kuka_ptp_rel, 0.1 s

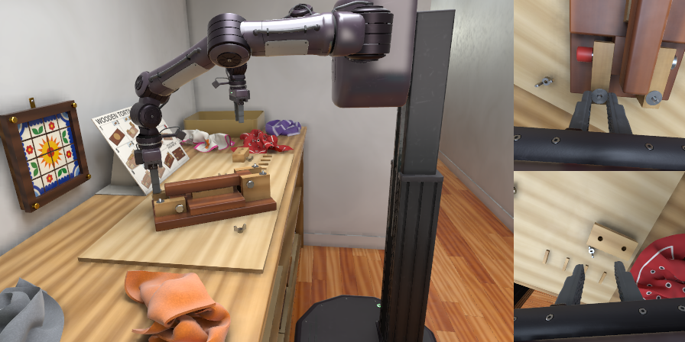R joints 120 53 -133 97 -70 15 -78, 496 -333 1009, 0 0 -100, 47 -88 0, 38. L joints 92 13 -125 47 -64 24 -23, 635 187 913, 0 0 -100, -47 89 0, 19. Torso joints 798. Base. Camera 176 1091 1279, 17 -93 -32, -99 -16 -4

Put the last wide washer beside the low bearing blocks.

L: PTP_REL {A1 -0.28, A2 -0.22, A3 -0.12, A4 -0.42, A5 0.12, A6 0.09, A7 -0.08}
L: GRIP(0.0)
